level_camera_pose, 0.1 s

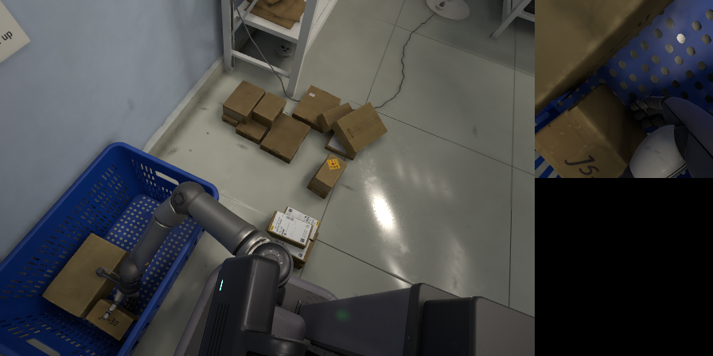R -390 1030 12, -44 34 -83, 12 94 32, 81, tips 13 -20 98, 18 101 97, 3 99 100, -11 97 98. Base. Camera 1104, 9 89 45, 100 -10 0
R403758253456534417512594532081t500500500i500500500m500500500r500500500 B500500500

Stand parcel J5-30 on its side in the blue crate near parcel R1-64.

R403755254456534417512594532081t500502501i500496503m500499500r500501500
